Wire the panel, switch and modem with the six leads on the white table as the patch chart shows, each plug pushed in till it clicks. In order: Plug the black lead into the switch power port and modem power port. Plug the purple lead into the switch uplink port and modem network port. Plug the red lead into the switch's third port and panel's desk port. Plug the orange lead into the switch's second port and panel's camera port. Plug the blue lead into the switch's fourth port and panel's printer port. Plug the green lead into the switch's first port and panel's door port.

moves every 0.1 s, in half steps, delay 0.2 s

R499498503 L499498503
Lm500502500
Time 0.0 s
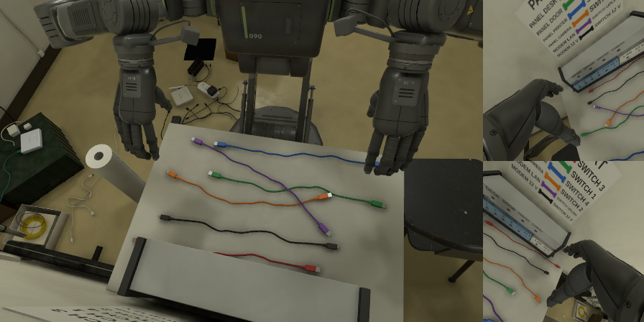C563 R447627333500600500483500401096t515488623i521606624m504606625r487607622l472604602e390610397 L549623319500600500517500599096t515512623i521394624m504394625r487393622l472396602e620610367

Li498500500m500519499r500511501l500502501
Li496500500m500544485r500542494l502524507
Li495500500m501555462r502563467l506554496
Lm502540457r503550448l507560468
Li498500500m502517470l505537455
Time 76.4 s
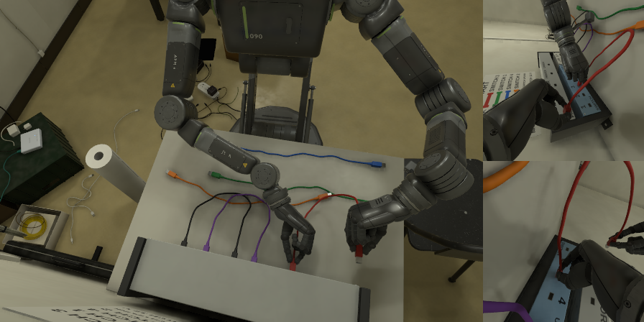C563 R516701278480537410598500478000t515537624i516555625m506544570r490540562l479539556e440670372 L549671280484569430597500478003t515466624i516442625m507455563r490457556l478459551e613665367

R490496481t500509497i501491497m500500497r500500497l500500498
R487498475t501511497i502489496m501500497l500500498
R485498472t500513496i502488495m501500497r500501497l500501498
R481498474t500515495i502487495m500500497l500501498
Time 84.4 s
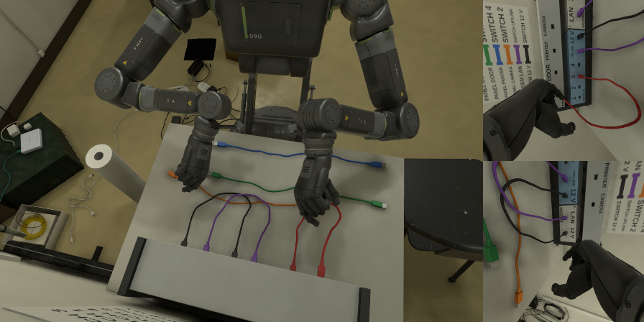C563 R442689334429570491512500401037t515511624i515582625m506544574r490540566l478540559e400661390 L534673303554568451565502576036t515488624i515418626m506456574r490459565l479460559e585681363

R475508520501530502500e494396463 L497514529499460498500e421538517
R475504518501526502500e497406470 L501522527501464497500e384582562
R480504518500522500500e503436480 L506532528502468495500e400576567
R483504516500520500500e506452486 L508534528502470492500e432548555
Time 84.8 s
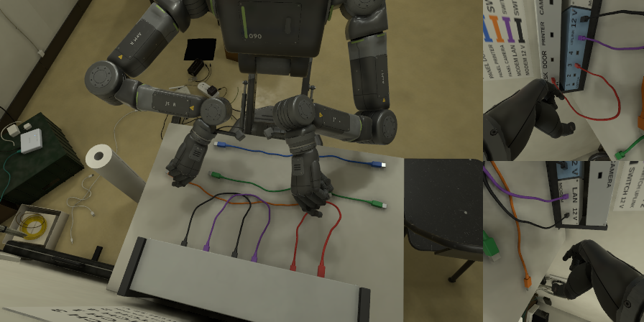C563 R436692338428569507491500400037t515511624i515582625m506544574r490540566l478540559e399646384 L534676309566569469541502591036t515488624i515418626m506456574r490460566l479461559e569689367

R483506516500522500500e507458487 L506538528499466489500e443536551
R480508518500526500500e508460489 L508554536498458488500e439538564
R478512518500528500500e508468489 L508562541498454488500e443536567
R482514517500526500500e510478490 L508560536498458488500e450526559
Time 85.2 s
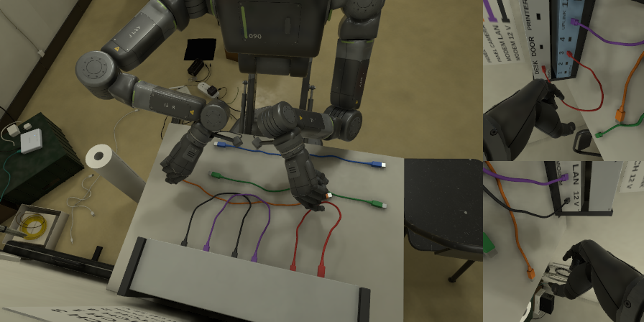C563 R432693342430569518475500403037t515511624i515582625m506544574r490540566l478540559e400636382 L535685316576564488516499599036t515488624i515418626m506456574r490460566l479461559e555699378

R490520510502522499500e514488488 L505554527497464490500e460516544
R496526505500520500500e518492483 L505548513499468494500e468506529
R500528500500516500500e520496482 L505540504499474498500e474502516
R502522499500512500500e518498486 L503532501500480500500
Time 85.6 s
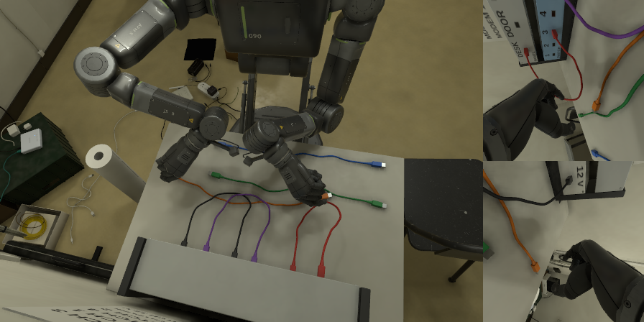C563 R429698345435569530459500409037t515511624i515582625m506544574r490540566l478540559e403633379 L536697323580559509489500599036t515488624i515418626m506456574r490460566l479461559e546702388

R503514501500508500500e511500492 L503522501500488500500
R503504501
hold
hold
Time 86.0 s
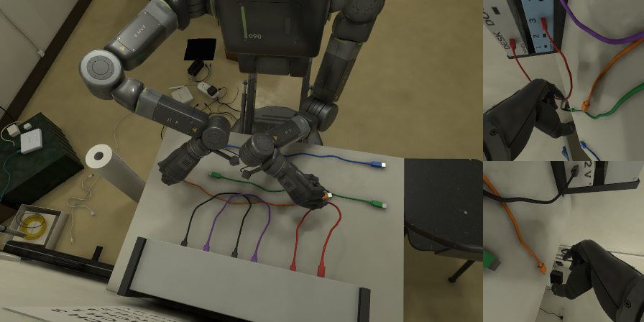C563 R429702344436569534453500412037t515511624i515582625m506544574r490540566l478540559e406633377 L536702323579559517479500598036t515488624i515418626m506456574r490460566l479461559e544702389

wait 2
R504498500 L504498500
hold
L504498500
hold
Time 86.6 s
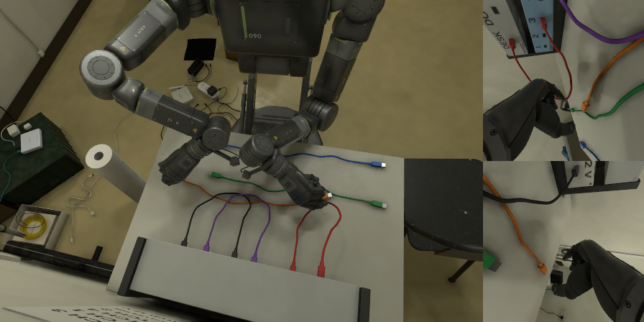C563 R429702344437569534453500412037t515511624i515582625m506544574r490540566l478540559e406633377 L537702323579559517479500598036t515488624i515418626m506456574r490460566l479461559e544702389

hold
hold
R496520505500504500500t500507500i500494500e506502494 L508522502t500494500i500505500e514506501
R492542506500508500500t500512500i500489500e511506492 L515544503500498500500t500489500i500511500e530510502
R492552506500508500500t500512500i500488500e511516492 L518554504t500488500i500512500e537512501
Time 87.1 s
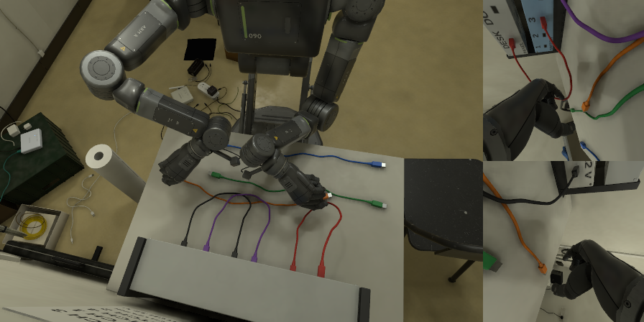C563 R429703345437569535452500412035t515513624i515581625m506544574r490540566l478540559e407633377 L537703323579559517479500598035t515487624i515419626m506456574r490460566l479461559e545703389

R494546506500506500500t500510500i500488500e509522495 L515548503t500490500i500513500e532508501
R496534505500504500500t500509500i500488500 L509536504t500491500i500503499e523504501
R499518503t500510500i501488500 L506524506t500491500i501504499e514502501
Rt500510500i500494500 L506514508t500490500
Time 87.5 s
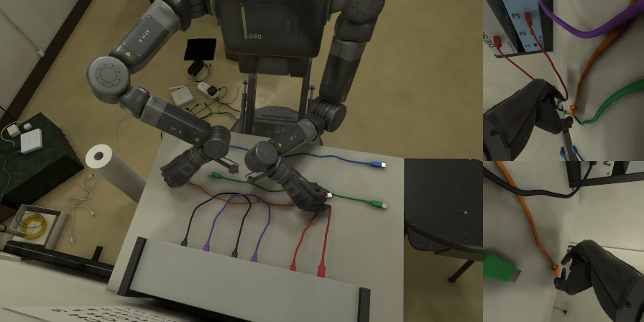C563 R427713345439569538448501415013t515526624i515566626m506543574r490540566l478540559e408637375 L539712322579559516479501598021t515474624i513419626m506456574r490460566l479461559e551704389

R504500503t500503500i500495500 Lt500503499i502509499
L506504506t500501500i502499500
Rt501504498i502492497m500500499r500500499 Lt500497500
Rt501511496i502488495m500500497r500500497l500500498 Lt500498500i502500500
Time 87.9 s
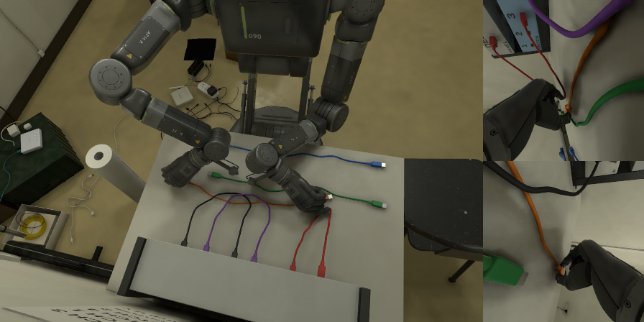C563 R427714346439569538448500415005t515532625i515560626m506544574r490540566l478540559e409637375 L540714322579559516479501598020t515470624i513414625m506456574r490460566l479461559e552704389

Rt502515495i503486494l501500497 Lt500497500i502501500
Ri502488496m500500497r500500497 Lt500497500i502501500
Rm500500497r500500497l501501498 Lt500498500
Rm500500497l501500498 Lt500498500
